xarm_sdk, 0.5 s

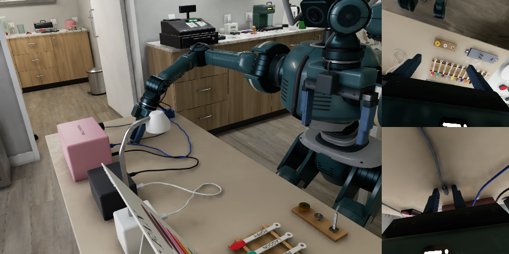R 506 -419 15, 50 -2 -86, 5 100 0, 30. L 340 241 231, 0 0 -100, 0 100 0, 110. Base. Camera 859 565 484, -48 -79 -39, -84 54 -6
right.set_servo_cartesian([505.9, -418.5, 15.4, -180.0, 30.2, 177.3])
right.set_gripper_position(234)
left.set_servo_cartesian([339.6, 240.9, 231.5, -180.0, 0.0, -180.0])
left.set_gripper_position(850)
base.move(0.0, 0.0, 0.0)

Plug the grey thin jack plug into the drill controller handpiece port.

right.set_servo_cartesian([505.8, -418.9, 13.9, -180.0, 30.2, 177.3])
right.set_gripper_position(3)
left.set_servo_cartesian([340.0, 240.7, 231.5, -180.0, 0.0, -180.0])
base.move(0.1, 0.0, 0.0)
